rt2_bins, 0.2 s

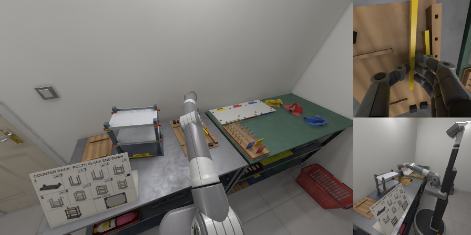R 799 -212 58, -2 -21 -98, -10 -97 21, 6, tips 0 -16 175, 30 13 178, 0 14 178, -30 15 177. Base. Camera 24 137 805, 75 -17 -64, -22 -97 0

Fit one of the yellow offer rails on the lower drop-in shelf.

0 127 128 131 128 128 128 255 128 128 128 128 128 128 128 128 128 128 128 128 128 128 128
